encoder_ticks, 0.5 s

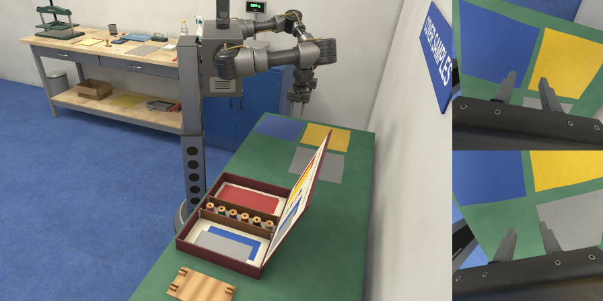R joints 100 6 -113 111 -66 2 127, 431 -55 997, 0 0 -100, 92 -40 0, 42. L joints 99 14 -113 99 -68 5 60, 509 118 998, -1 0 -100, 91 -40 0, 42. Torso joints 837. Base. Camera 26 -1530 1752, 2 83 -56, 100 -2 0
3182,2117,767,3311,1293,2066,3492,42,3170,2212,763,3172,1272,2110,2728,42,837,0,0,2048

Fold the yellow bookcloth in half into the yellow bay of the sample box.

3185,2118,769,3323,1291,2061,3503,42,3172,2213,765,3185,1272,2105,2734,42,837,61,0,2047
